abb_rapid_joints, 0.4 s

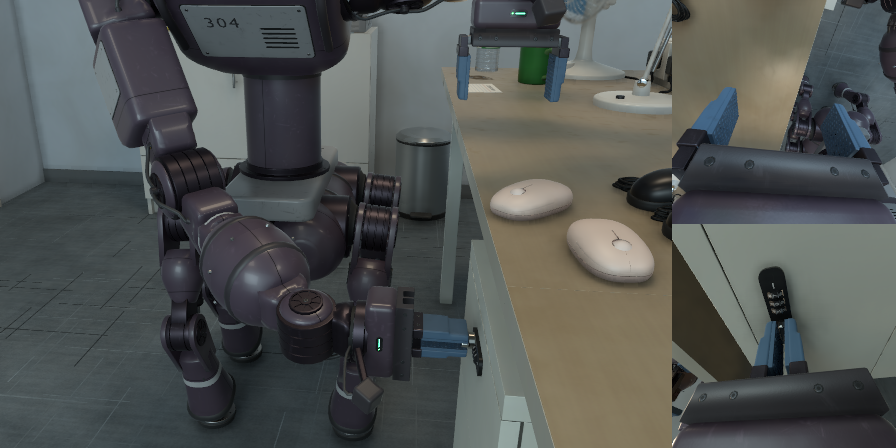R joints 82 -11 -16 47 94 -48 -13, 675 332 594, 1 100 -1, 0 -1 -100, 7. L joints -21 94 73 137 97 -88 48, 529 382 855, 0 0 -100, 0 -100 0, 94. Torso joints 12. Camera 1290 269 969, -92 -12 -36, -12 99 0
T_ROB_R: MoveAbsJ [81.5,-10.9,-16.3,46.8,94.1,-48.0,-12.9], vmax, fine, tool0;
T_ROB_R: g_MoveTo 6.8;
T_ROB_L: MoveAbsJ [-21.0,94.1,73.5,136.7,97.5,-87.8,47.5], vmax, fine, tool0;
T_ROB_L: g_MoveTo 94.0;
Set_torso [12.2];

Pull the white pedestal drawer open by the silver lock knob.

T_ROB_R: MoveAbsJ [77.4,-7.8,-17.8,54.8,92.3,-49.3,-8.3], vmax, fine, tool0;
T_ROB_R: g_MoveTo 0.4;
T_ROB_L: MoveAbsJ [-21.0,94.1,73.5,136.8,97.5,-87.8,47.6], vmax, fine, tool0;
